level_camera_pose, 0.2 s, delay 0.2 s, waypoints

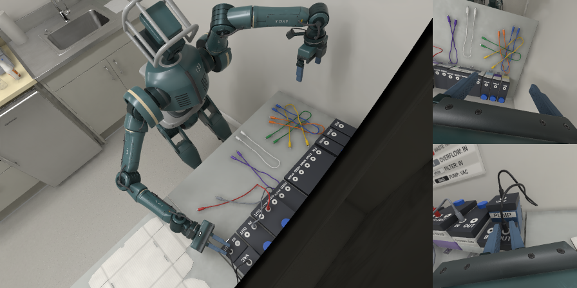R -145 953 154, 87 19 -46, -46 0 -89, 19. L 238 667 741, 0 100 0, 72 0 70, 110. Base. Camera 1039, -16 82 54, 98 19 0
R464738289587519454454500411019 L559667435500600500572500570110 B500500500

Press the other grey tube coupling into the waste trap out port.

R451721295587519455454500411023
